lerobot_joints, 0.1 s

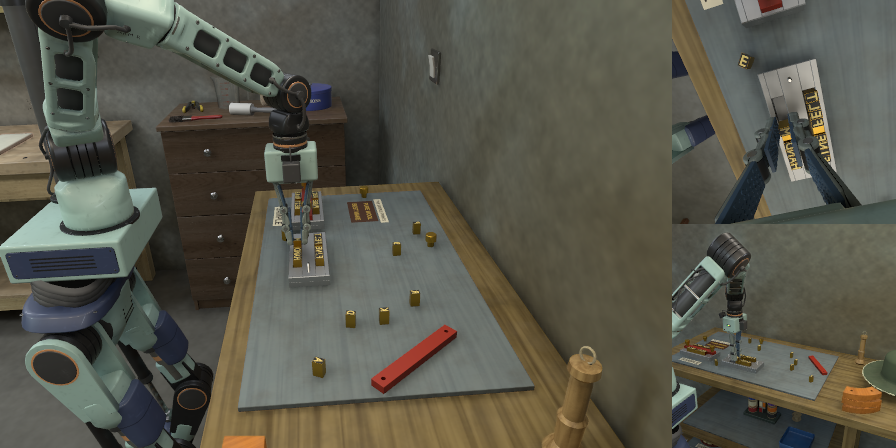R joints 65 41 75 121 -48 58 -54, 425 -44 68, 0 0 -100, 100 0 0, 15. Torso joints 415. Base. Camera 460 -929 517, 5 90 -44, 100 -7 -3
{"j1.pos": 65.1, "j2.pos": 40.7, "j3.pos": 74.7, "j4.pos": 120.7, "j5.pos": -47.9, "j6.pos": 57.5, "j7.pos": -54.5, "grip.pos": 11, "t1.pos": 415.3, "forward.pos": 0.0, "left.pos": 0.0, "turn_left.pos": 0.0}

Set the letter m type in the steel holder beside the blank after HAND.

{"j1.pos": 64.6, "j2.pos": 41.1, "j3.pos": 73.7, "j4.pos": 121.1, "j5.pos": -48.8, "j6.pos": 56.7, "j7.pos": -54.1, "grip.pos": 7, "t1.pos": 415.3, "forward.pos": 0.0, "left.pos": -0.1, "turn_left.pos": 0.0}
